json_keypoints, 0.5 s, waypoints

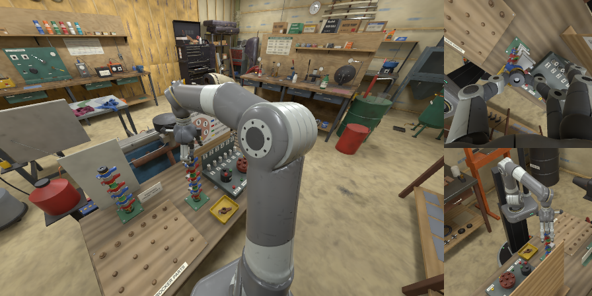R 563 40 325, 0 0 -100, 87 -48 0, 26, tips 0 -28 175, 30 100 174, 0 21 178, -30 107 171. Camera 20 120 769, 73 -33 -60, -41 -91 0
{"arm": {"points": [562.9, 40.1, 445.4, 543.0, 50.9, 325.4, 583.1, 28.7, 325.5], "thumb": [0.0, -28.3, 175.1], "index": [30.3, 99.7, 174.2], "middle": [0.0, 20.8, 177.6], "ring": [-30.3, 107.0, 170.9]}}

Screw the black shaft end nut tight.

{"arm": {"points": [561.4, 41.1, 446.1, 559.7, 56.7, 326.2, 562.9, 26.1, 326.1], "thumb": [0.0, -3.6, 165.5], "index": [30.3, 94.7, 176.6], "middle": [0.0, -17.5, 157.6], "ring": [-30.3, 107.4, 170.6]}}
